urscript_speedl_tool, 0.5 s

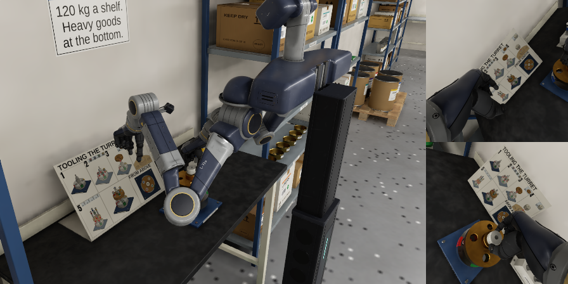R -68 701 1204, 1 100 -1, -100 1 8, 17, tips 15 25 124, 16 69 126, 6 43 64, -10 42 57, -21 41 52. L -245 551 1029, 0 100 0, 64 0 -77, 24, tips 15 -19 125, 15 -74 125, 6 -43 74, -10 -40 66, -21 -39 60. Base. Camera 892, 1 44 90, 100 -2 0

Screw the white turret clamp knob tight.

speedl(in_tool([-0.001, 0.000, 0.000, 0.00, 0.00, 0.74]), a=5) # right
rq_move(249) # right
set_thumb([0.000, 0.000, 0.000]) # right
set_index([0.000, 0.000, 0.000]) # right
set_middle([0.000, 0.002, -0.001]) # right
set_ring([-0.002, 0.002, -0.001]) # right
set_little([0.000, 0.001, -0.002]) # right
speedl(in_tool([-0.001, 0.000, 0.000, 0.00, 0.00, 0.00]), a=5) # left
rq_move(191) # left
set_thumb([0.000, 0.000, 0.000]) # left
set_index([0.000, 0.000, 0.000]) # left
set_middle([0.000, 0.000, 0.000]) # left
set_ring([0.000, 0.000, 0.000]) # left
set_little([0.000, 0.000, 0.000]) # left
set_base([0.000, 0.000, 0.000])
